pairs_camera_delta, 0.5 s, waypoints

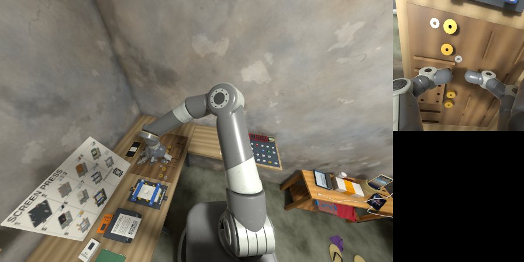R -238 194 842, -5 67 74, -100 -10 2, 20, tips 0 -22 158, 30 122 159, 0 21 160, -30 125 157. Base. Camera 831, 0 -67 -74

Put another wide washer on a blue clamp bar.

position x=+33 y=-12 z=+50 rotation rx=-0.3 ry=+11.2 rz=+11.3 grip=-1 thumb thumb_x=+0 thumb_y=+0 thumb_z=+0 index index_x=+0 index_y=+3 index_z=-3 middle middle_x=+0 middle_y=+0 middle_z=+0 ring ring_x=+0 ring_y=-1 ring_z=+0 | base forward=+0 left=+0 turn_left=+0.0
